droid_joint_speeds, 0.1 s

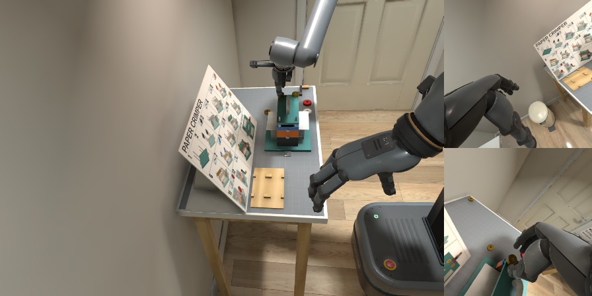R joints 95 40 -110 92 89 -91 163, 584 -172 964, 1 0 -100, -9 -100 0, 36, tips 17 20 124, 26 73 125, 6 73 124, -13 40 66. L joints -26 88 38 105 -92 67 -172, 478 427 1158, 0 0 -100, -100 -1 0, 96, tips 17 13 122, 29 -106 123, 6 -107 125, -18 -107 121. Torso joints 728. Base. Camera 604 777 1609, 17 -70 -69, -99 -10 -14

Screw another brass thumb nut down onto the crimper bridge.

[0.26, 0.36, -0.31, 0.51, -0.55, 0.47, -0.74, 0.64, 0.000, 0.000, 0.000, 0.000, 0.000, 0.000, 0.000, 0.000, 0.000, 0.000, 0.000, 0.000, 0.00, 0.00, -0.01, -0.01, 0.00, 0.00, 0.00, 0.00, 0.000, 0.000, 0.000, 0.000, 0.000, 0.000, 0.000, 0.000, 0.000, 0.000, 0.000, 0.000, -0.001, 0.000, 0.000, 0.00]
